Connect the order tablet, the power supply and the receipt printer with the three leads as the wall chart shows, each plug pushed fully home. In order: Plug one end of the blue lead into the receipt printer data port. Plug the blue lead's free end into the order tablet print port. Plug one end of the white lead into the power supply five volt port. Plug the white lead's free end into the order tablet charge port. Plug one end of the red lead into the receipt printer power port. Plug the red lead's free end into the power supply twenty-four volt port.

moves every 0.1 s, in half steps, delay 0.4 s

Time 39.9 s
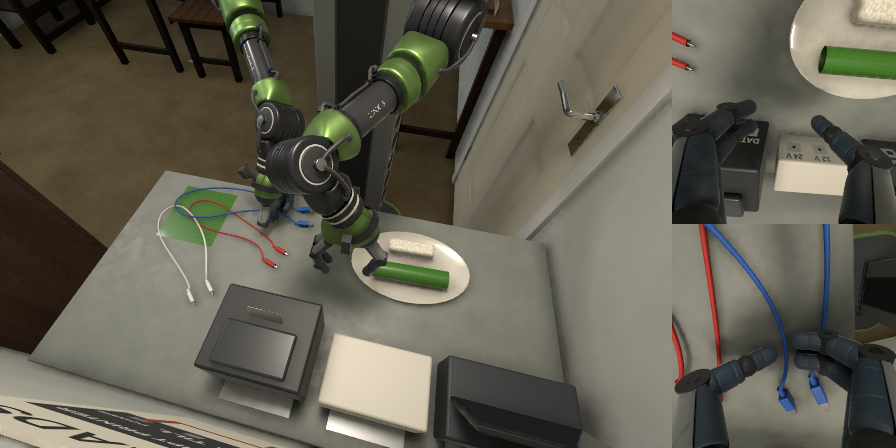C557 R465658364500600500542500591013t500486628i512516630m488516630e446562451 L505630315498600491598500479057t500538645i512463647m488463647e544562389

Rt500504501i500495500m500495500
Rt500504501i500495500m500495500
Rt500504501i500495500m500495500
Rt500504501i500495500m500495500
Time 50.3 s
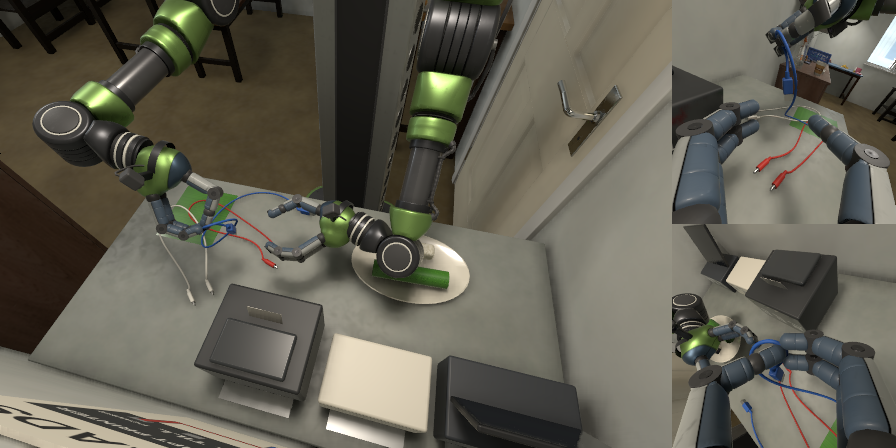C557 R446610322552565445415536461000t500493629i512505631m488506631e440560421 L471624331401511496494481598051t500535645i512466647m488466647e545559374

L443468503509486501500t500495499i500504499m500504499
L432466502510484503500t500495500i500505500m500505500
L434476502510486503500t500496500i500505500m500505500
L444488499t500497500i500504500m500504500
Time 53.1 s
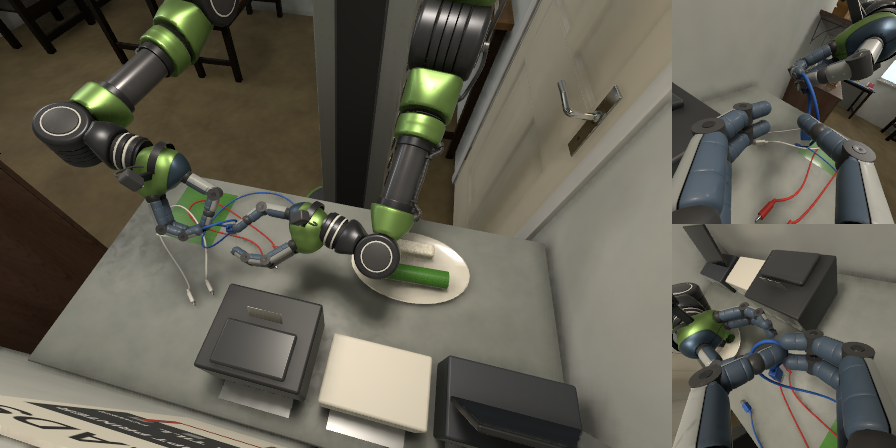C557 R446610322552565445415536461000t500493629i512505631m488506631e440560421 L459617322402511486483473595028t500523646i512478647m488478647e542559374

L487508528
L487512521
L490512510
hold
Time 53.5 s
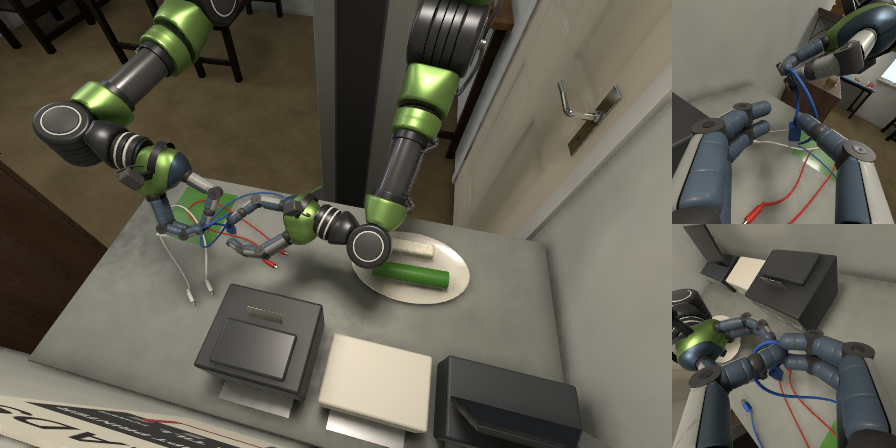C557 R446610322552565445415536461000t500493629i512505631m488506631e440560421 L456617327402512486483474595028t500523646i512478647m488478647e543560378

hold
L500500503
hold
hold
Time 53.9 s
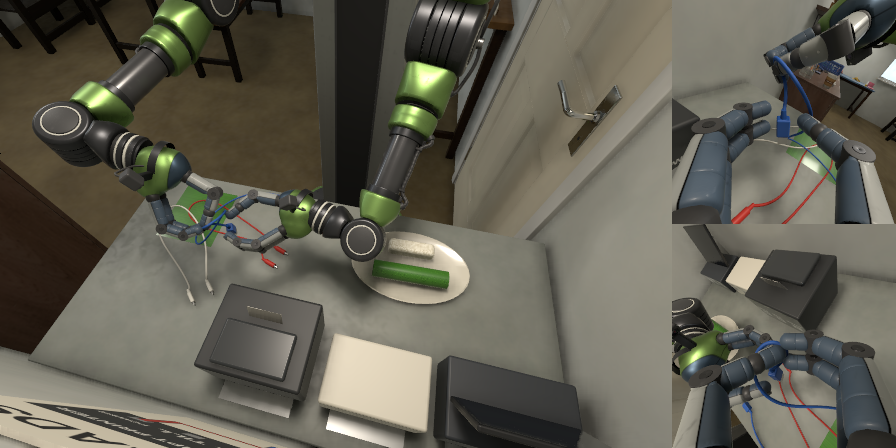C557 R446610322552565445415536461000t500493629i512505631m488506631e440560421 L454619330402512486483474595028t500523646i512478647m488478647e542560379

L498498503499498494500
L498498503498496489500t500495500i500505500m500505500
Lt500494500i500506500m500506500
Lt500494500
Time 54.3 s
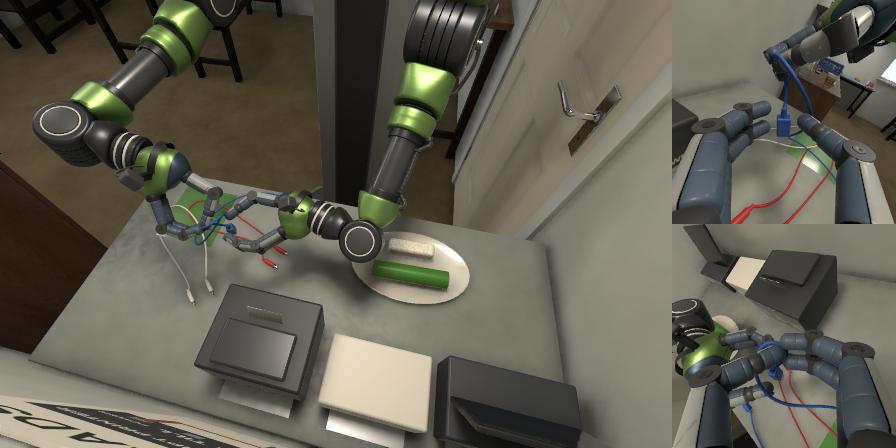C557 R446610322552565445415536461000t500493629i512505631m488506631e440560421 L454619330402512486483474595028t500523646i512478647m488478647e542560379

Lt500494500i500506500m500506500
Lt500494500i500506500m500506500
Lt500494500i500506500m500506500
Lt500499500i500506500m500501500
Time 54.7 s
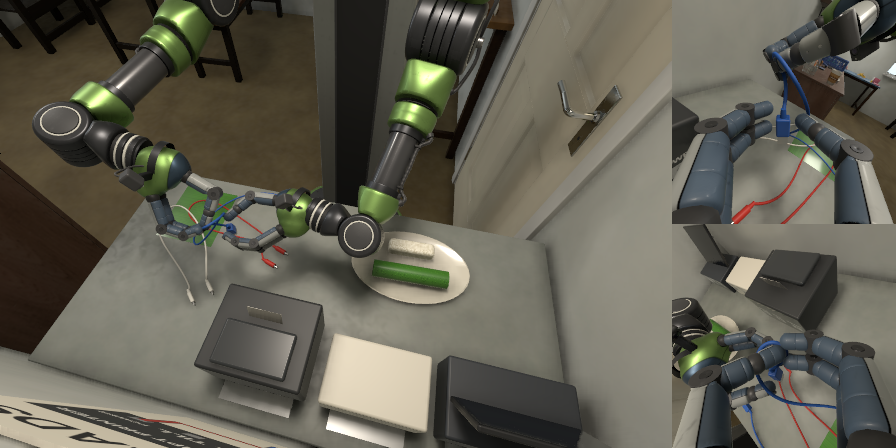C557 R446610322552565445415536461000t500493629i512505631m488506631e440560421 L453619331403516484480475595019t500518646i512482647m488482647e543561382

Lt500497499i500502499m500503499
Lt500493497i500505498m500507498
Lt500489496i500507497m500509497
Lt500488495i500508497m500510496
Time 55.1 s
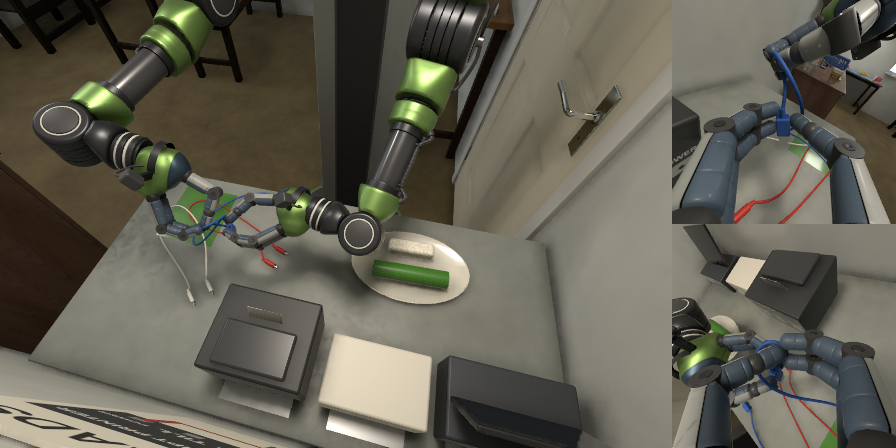C557 R446610322552565445415536461000t500493629i512505631m488506631e440560421 L453619331403516484480475595010t500514647i512488647m488486648e543561382

hold
hold
Lt500491496i500506497m500508497
Lt500500498i500498498m500500498
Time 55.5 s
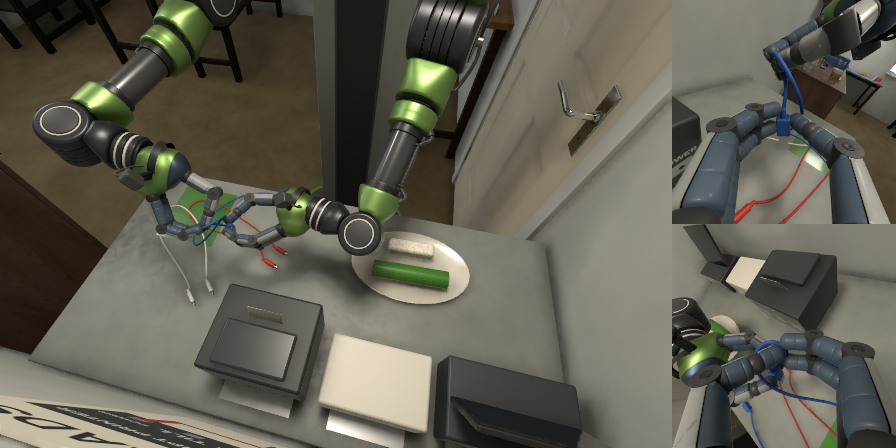C557 R446610322552565445415536461000t500493629i512505631m488506631e440560421 L453619331403516484480475595009t500514646i512489647m488487648e543561382

Lt500509499i500490499m500492499
Lt500512500i500488500m500490499
Lt500512501i500489501m500490500
Lt500506501i500494501
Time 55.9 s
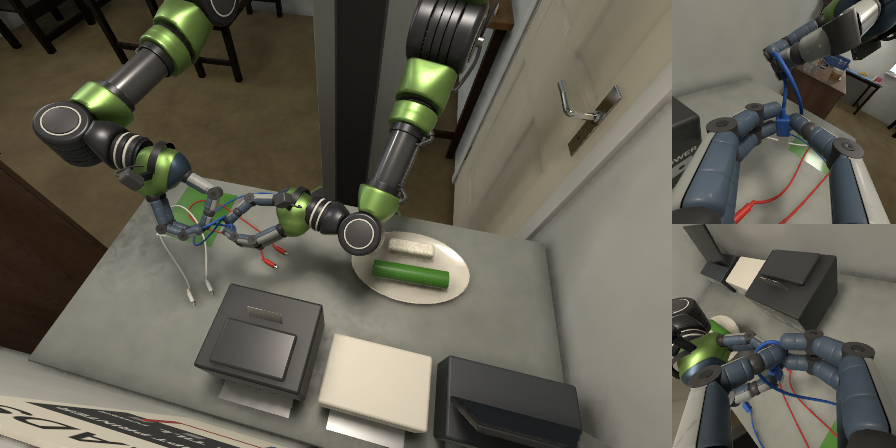C557 R446610322552565445415536461000t500493629i512505631m488506631e440560421 L453619330403516484480475595008t500513646i512489647m488487647e543561382

Lt500502500m500498500
hold
hold
hold
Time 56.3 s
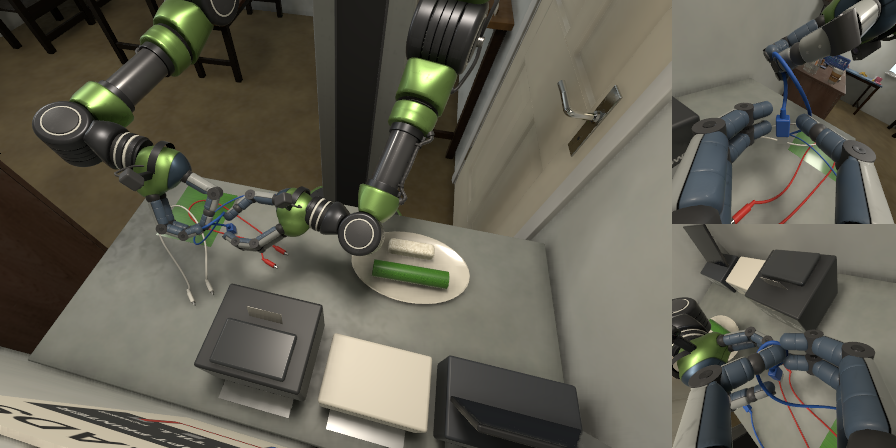C557 R446610322552565445415536461000t500493629i512505631m488506630e440560421 L453619330403516484480475595028t500523645i512478646m488478646e543561382

L502500501498500499500t500499500i500502500
L502500501498502499500t500495499i500504499m500503499
Lt500495500i500505500m500504500
Li500505500
Lt500496501i500504501m500503501
Lt500496500i500505500m500504500
Lt500495500i500506500m500505500
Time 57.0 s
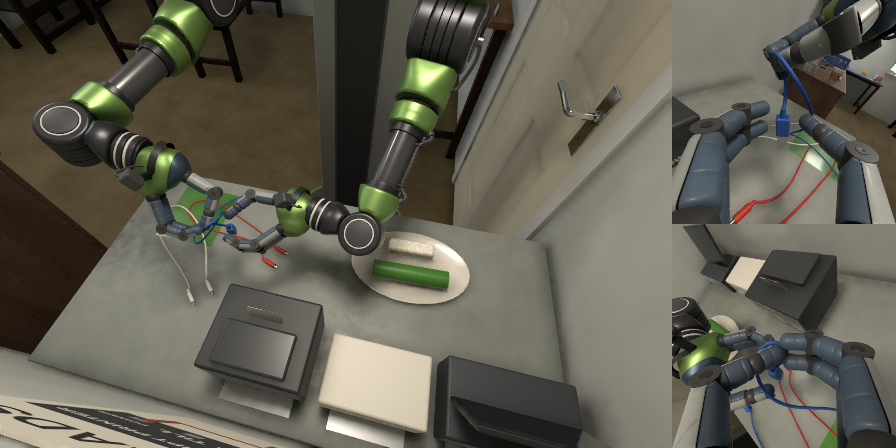C557 R446610322552565445415536461000t500493629i512505631m488506630e440560421 L453620330403517484480476595030t500524645i512478647m488476646e543561382

Lt500495500i500506500m500505500
Lt500495500i500506500m500505500
Lt500495500i500506500m500505500
Lt500499500i500503500m500502500
